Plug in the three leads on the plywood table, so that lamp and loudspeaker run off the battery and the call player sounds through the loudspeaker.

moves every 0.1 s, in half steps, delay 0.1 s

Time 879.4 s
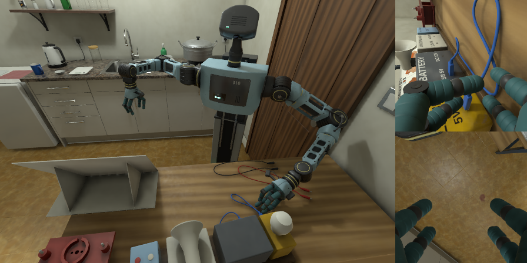C537 R413631473499600500445500417064t519460631i519540631m481540631r481461631e445587541 L566659345418535455532594515010t519540631i519513611m481496629r481534631e658612423

L511492510
hold
hold
hold
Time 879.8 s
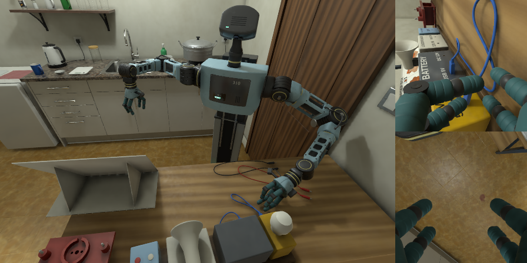C537 R413631473499600500445500417064t519460631i519540631m481540631r481461631e445587541 L568658347418535455532594515010t519540631i519513611m481500626r481534631e659611426

hold
R502498502 L500498500
R502490502e500490500 L500490500e500492500
R502474502e500474500 L500474500e500476500
R500454500e500458500 L502454500e502456500
R500436502e498448498 L502436502e504440499
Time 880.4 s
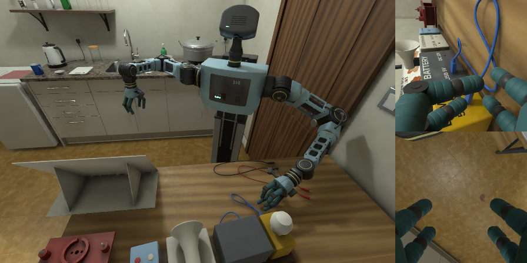C537 R413629473499600500445500417064t519460631i519540631m481540631r481461631e445586541 L568657346418535455532594515010t519540631i519513611m481500626r481534631e659610426

R500438502e498448498 L502438502e502440498
R502440502e500446500 L502440502e502440500
R502442500e500444500 L502442502e500444500
R502444500e500444500 L500444500e500444500
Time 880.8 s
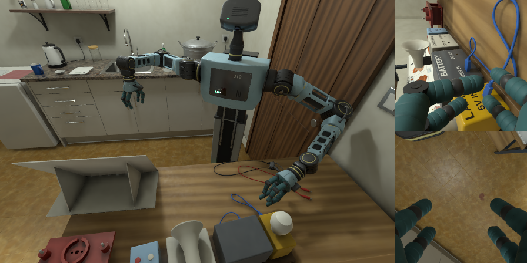C537 R412620473499600500445500417064t519460631i519540631m481540631r481461631e445578541 L568647346418535455532594515010t519540631i519513611m481500626r481534631e660601425

R502444500e500444500 L500444502e500444500
R502448500e500444500 L500446500e498448500
R500458502e502446502 L502458502e496456503
R500474502
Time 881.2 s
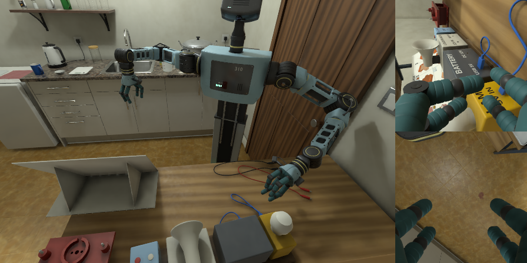C537 R413612473499600500445500417064t519460631i519540631m481540631r481461631e445569541 L568639346418535455532594515010t519540631i519513611m481500626r481534631e660592425

hold
hold
hold
hold
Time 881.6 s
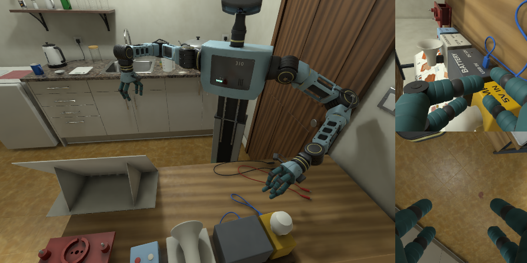C537 R412609473499600500445500417064t519460631i519540631m481540631r481461631e445565541 L568636347418535455532594515010t519540631i519513611m481500626r481534631e659589426

hold
L502498500
L504498501 B501499500
L506498501 B501498500
L506500501 B501497501
L508500503 B501496501
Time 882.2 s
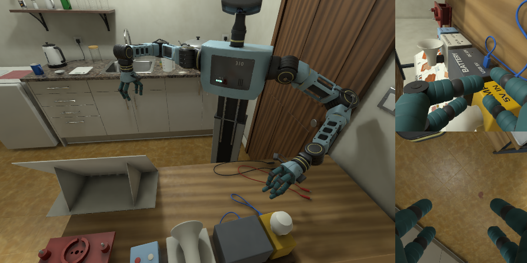C537 R412608473499600500445500417064t519460631i519540631m481540631r481461631e445565541 L568636346418535455532594515010t519540631i519513611m481500626r481534631e659589426

L510500503 B502496501
L512498502 B503495500
L514498500 B503495501
L516500500 B503494501
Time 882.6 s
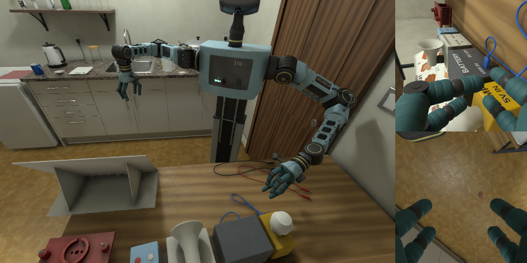C537 R410609472499600500445500417064t519460631i519540631m481540631r481461631e443565540 L568635347418535455532594515010t519540631i519513611m481500626r481534631e657589427

L516498502500502500500 B503493501
L520500505 B503492501
L520498503 B504492501
L522500503 B504492501
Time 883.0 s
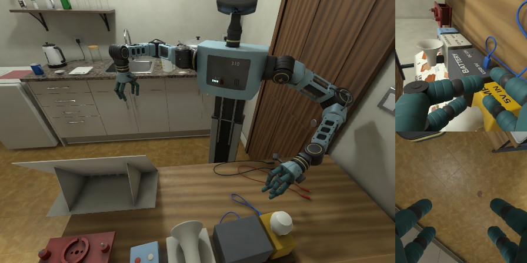C537 R407608471499600500445500416064t519460631i519540631m481540631r481461631e439565540 L567636346418535455532594515010t519540631i519513611m481500626r481534631e655589429

L524500501 B504491502
L526500501 B505490502
L528498504 B505489502
L528500504 B505489502
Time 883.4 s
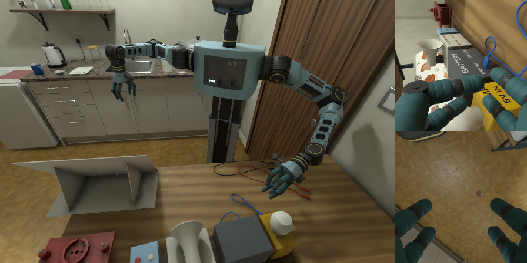C537 R403608470499600500446500416064t519460631i519540631m481540631r481461631e435565539 L568636346418535455532594515010t519540631i519513611m481500626r481534631e652589431

L528498502500502500500 B505489502
L532498502 B506488502
L534500502 B506487502
L534500502e504498515 B506487502
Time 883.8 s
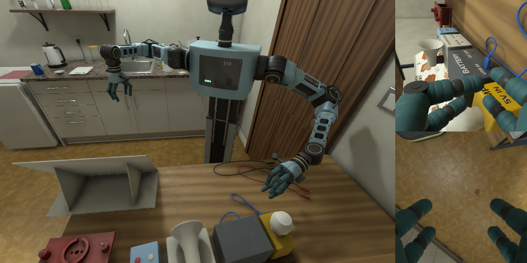C537 R398608469499600500446500416064t519460631i519540631m481540631r481461631e429565538 L567635346418535455532594515010t519540631i519513611m481500626r481534631e647589434

L532500502e504496515 B507487502
L534498502500502500500e502498512 B507486502
L536500503e502500514 B507485502
L538500503e502500514 B507485502
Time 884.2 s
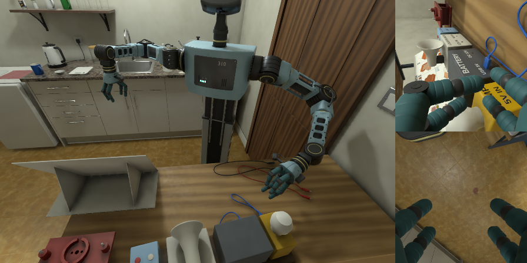C537 R392608468499600500447500415064t519460631i519540631m481540631r481461631e423565537 L567636346418535455532594515010t519540631i519513611m481500626r481534631e642589436

L538500503e502500514 B507485502
L540500503e500502514 B507485503
L540500503500502500500e500502514 B507485503
L542498504e500502512 B507485503
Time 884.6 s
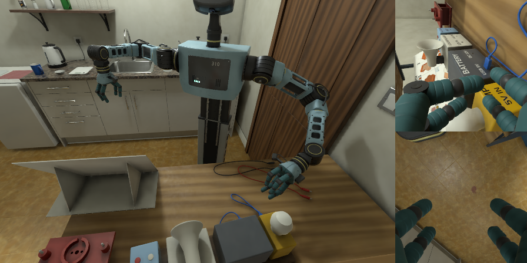C537 R385609466499600500447500415064t519460631i519540631m481540631r481461631e415565535 L567636346418535455532594515010t519540631i519513611m481500626r481534631e635589439

L542500504e501500510 B507484502
L542500504e501500510 B508484502
L540500503498502500500e501500508 B508484502
L542498502 B508484503
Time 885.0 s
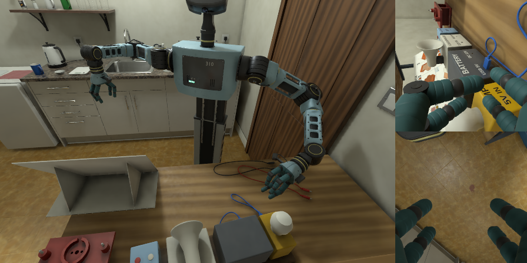C537 R378608464499600500448499415064t519460631i519540631m481540631r481461631e408565534 L567636346418535455532594515010t519540631i519513611m481500626r481534631e628589441

L542500502 B508484503
L544500504500502500500 B508484503
L542500504 B508483502
L544500504 B508483503
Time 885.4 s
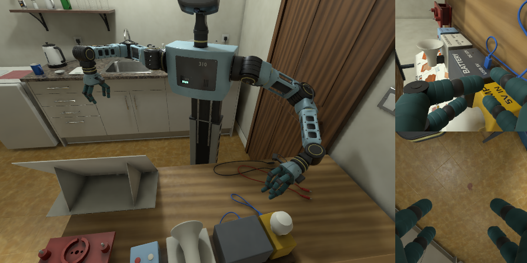C537 R370608462499600500448500414064t519460631i519540631m481540631r481461631e400565532 L567636346418535455532594515010t519540631i519513611m481500626r481534631e621589442

L542498504 B507484503
L542500504500502500500 B507484503
L544500502e501496496 B508484502
L542500504e503494496 B508484502
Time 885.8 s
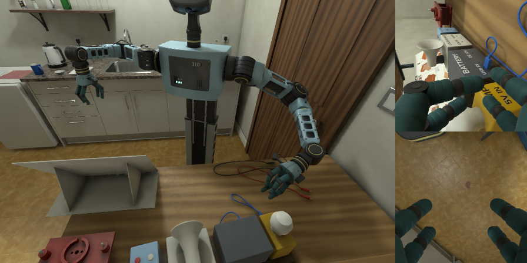C537 R363609460499600500449500414064t519460631i519540631m481540631r481461631e392565530 L567636346418535455532594515010t519540631i519513611m481500626r481534631e614590443

L540500501 B507484502
L540500501 B507485503
L538498503500502500500 B507485503
L540498503 B507485502
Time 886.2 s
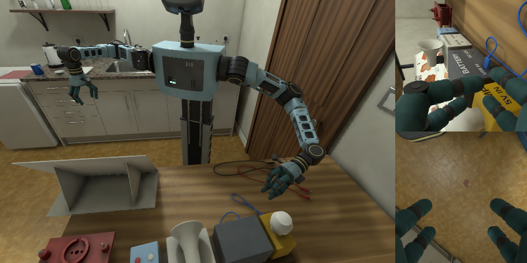C537 R355609458499600500450500414064t519460631i519540631m481540631r481461631e384565528 L567636346418535455532594515010t519540631i519513611m481500626r481534631e607589442

L538500503 B507485502
L536500503500502500500 B507486502
L536500503 B507486503
L536500503 B507487502
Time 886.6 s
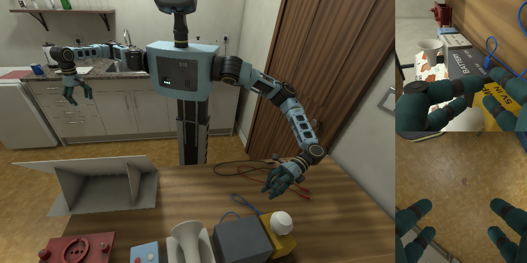C537 R349608456499600500450500413064t519460631i519540631m481540631r481461631e377565527 L567636346418535455532594515010t519540631i519513611m481500626r481534631e600589441

L536500503e501494490 B506487502
L534500502 B506487502
L532500502 B506488502
L530498502500502500500 B505489502
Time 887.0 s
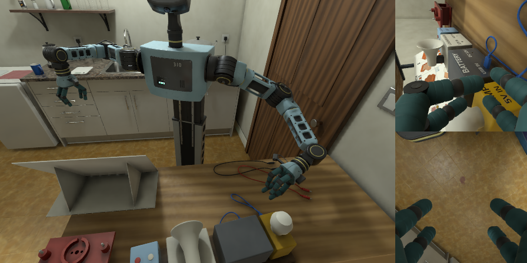C537 R343608454499600500451500413064t519460631i519540631m481540631r481461631e371565525 L567636346418535455532594515010t519540631i519513611m481500626r481534631e594589440

L528498502 B505489502
L530498502 B505489502
L528500504 B505490501
L524500501 B504491501
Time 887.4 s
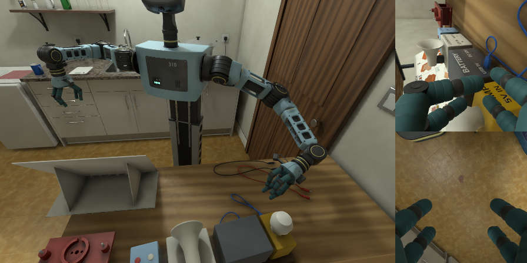C537 R338608453499600500451500413064t519460631i519540631m481540631r481461631e365565524 L567635346418535455532594515010t519540631i519513611m481500626r481534631e589589438

L522500501 B504491502
L522500501 B504492502
L520500503 B504492501
L518500502500502500500 B503493501
